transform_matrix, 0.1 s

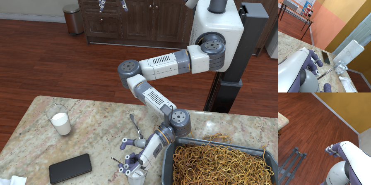R 520 6 347, 0 0 -100, 100 0 0, 96, tips 15 -12 123, 21 106 124, 4 106 125, -13 107 122, -28 104 102. L 372 676 202, 96 9 -28, 9 -100 0, 27, tips 16 -18 107, 16 -77 107, 6 -43 73, -10 -40 65, -21 -39 59. Camera 264 971 811, 10 -68 -73, -99 -14 0
right matrix: -0.001 1.000 0.000 0.520 1.000 0.001 0.000 0.006 0.000 0.000 -1.000 0.347; gripper: 0.096; thumb: 0.015 -0.012 0.123; index: 0.021 0.106 0.124; middle: 0.004 0.106 0.125; ring: -0.013 0.107 0.122; little: -0.028 0.104 0.102
left matrix: 0.277 0.095 0.956 0.372 0.027 -0.995 0.091 0.676 0.960 0.001 -0.279 0.202; gripper: 0.027; thumb: 0.016 -0.018 0.107; index: 0.016 -0.077 0.107; middle: 0.006 -0.043 0.073; ring: -0.010 -0.040 0.065; little: -0.021 -0.039 0.059

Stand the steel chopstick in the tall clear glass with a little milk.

right matrix: -0.001 1.000 0.000 0.520 1.000 0.001 0.001 0.006 0.001 0.000 -1.000 0.348
left matrix: 0.277 0.095 0.956 0.371 0.027 -0.995 0.091 0.676 0.960 0.001 -0.279 0.203; gripper: 0.028; middle: 0.007 -0.043 0.073; ring: -0.010 -0.041 0.065
